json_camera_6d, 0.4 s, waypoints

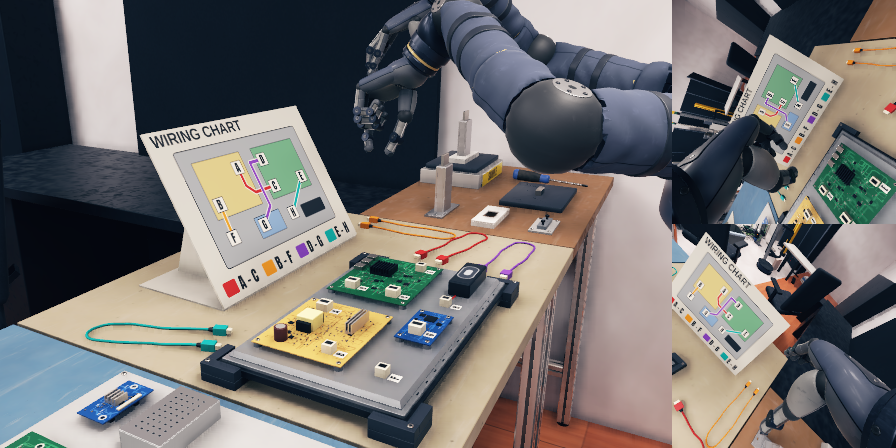R 127 -302 1212, 0 95 31, -96 -8 26, 96, tips 15 -12 123, 21 106 124, 4 106 125, -13 107 122, -28 104 102. L 69 -124 965, -21 97 10, 68 22 -70, 17, tips 15 -25 125, 16 -69 125, 6 -43 75, -10 -40 66, -22 -39 60. Camera 425, 0 -95 -31
{"right": {"position": [0.127, -0.302, 1.212], "rotation": [-0.277, 0.296, -0.914, -0.961, -0.082, 0.265], "gripper": 0.096, "thumb": [0.015, -0.012, 0.123], "index": [0.021, 0.106, 0.124], "middle": [0.004, 0.106, 0.125], "ring": [-0.013, 0.107, 0.122], "little": [-0.028, 0.104, 0.102]}, "left": {"position": [0.069, -0.124, 0.965], "rotation": [0.705, 0.076, 0.705, 0.678, 0.220, -0.701], "gripper": 0.017, "thumb": [0.015, -0.025, 0.125], "index": [0.016, -0.069, 0.125], "middle": [0.006, -0.043, 0.075], "ring": [-0.010, -0.040, 0.066], "little": [-0.022, -0.039, 0.060]}}

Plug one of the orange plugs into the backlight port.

{"right": {"position": [0.127, -0.302, 1.212], "rotation": [-0.277, 0.296, -0.914, -0.961, -0.081, 0.264], "gripper": 0.096, "thumb": [0.015, -0.012, 0.123], "index": [0.021, 0.106, 0.124], "middle": [0.004, 0.106, 0.125], "ring": [-0.013, 0.107, 0.122], "little": [-0.028, 0.104, 0.102]}, "left": {"position": [0.071, -0.115, 1.048], "rotation": [0.806, 0.274, 0.525, 0.458, 0.273, -0.846], "gripper": 0.004, "thumb": [0.015, -0.031, 0.123], "index": [0.016, -0.063, 0.124], "middle": [0.006, -0.043, 0.074], "ring": [-0.010, -0.040, 0.065], "little": [-0.022, -0.039, 0.059]}}
